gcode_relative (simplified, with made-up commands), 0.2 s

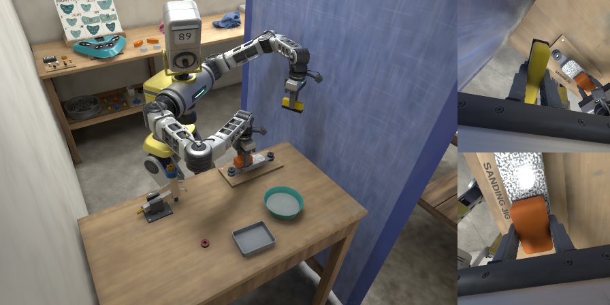R 352 -68 897, 1 1 -100, 83 -56 0, 43. L 481 144 1091, 0 0 -100, -12 -99 0, 19. Base. Camera 750 -1034 1801, -33 69 -64, 90 44 1

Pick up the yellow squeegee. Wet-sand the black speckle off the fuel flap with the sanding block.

T1 G91 G1 X0.0 Y0.0 Z0.0 A0.0 B0.0 C0.0 S33.1
T2 G91 G1 X0.0 Y0.0 Z0.0 A0.0 B0.0 C0.0 S0.2
